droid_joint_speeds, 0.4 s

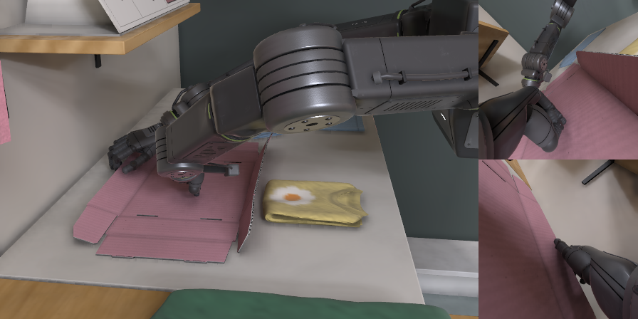R joints 76 29 -97 75 36 -26 41, 685 -68 -11, 39 3 -92, 73 59 33, 0, tips 54 80 67, 19 70 88, 4 71 93, -11 66 89, -26 58 76. L joints 98 35 -126 89 -5 25 86, 533 40 12, 6 -33 -94, -16 93 -33, 0, tips 18 -37 67, 15 -39 104, 5 -36 62, -8 -34 56, -19 -32 51. Torso joints 618. Base. Camera 326 925 429, 13 -92 -37, -99 -14 -1

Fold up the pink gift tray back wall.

[0.08, 0.05, -0.03, 0.07, 0.20, 0.02, -0.04, 1.00, 0.000, 0.000, 0.000, -0.001, -0.002, -0.001, 0.000, 0.000, 0.000, 0.000, 0.000, 0.000, 0.000, 0.000, 0.000, 0.00, 0.00, 0.00, 0.00, 0.00, 0.00, 0.00, 1.00, 0.000, 0.000, 0.000, -0.002, -0.004, 0.001, 0.000, 0.000, 0.000, 0.000, 0.000, 0.000, 0.000, 0.000, 0.000, 0.000, 0.000, 0.000, 0.000]
